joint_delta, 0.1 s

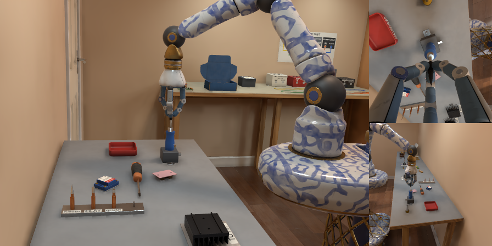R joints 53 33 36 95 -22 59 -152, 490 -219 174, -1 0 -100, -79 62 0, 6, tips 0 -11 148, 10 6 148, -9 5 148. Torso joints 536. Base. Camera 485 1044 458, -3 -97 -25, -100 2 5

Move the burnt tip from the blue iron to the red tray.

R500501500500500499500494t500506496i491495494m509495494 B500500500
